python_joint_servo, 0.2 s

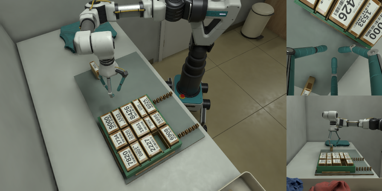R joints 86 84 -63 99 -91 104 -112, 465 -474 125, 2 -2 -100, 59 -81 2, 28, tips 0 -27 197, 15 9 196, -15 9 196. Torso joints 244. Base. Camera 998 -275 875, -57 -6 -82, -9 100 -1
arm.servo_j([1.500, 1.467, -1.105, 1.722, -1.581, 1.812, -1.951])
arm.gripper.move(0.028)
arm.move_thumb(0.000, -0.027, 0.197)
arm.move_index(0.015, 0.009, 0.196)
arm.move_middle(-0.015, 0.009, 0.196)
torso.move(0.244)
base.move(0.000, 0.000, 0.000)

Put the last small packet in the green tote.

arm.servo_j([1.459, 1.693, -1.113, 1.779, -1.511, 1.759, -2.108])
arm.gripper.move(0.055)
arm.move_thumb(0.000, -0.034, 0.199)
arm.move_index(0.030, 0.017, 0.199)
arm.move_middle(-0.030, 0.017, 0.199)
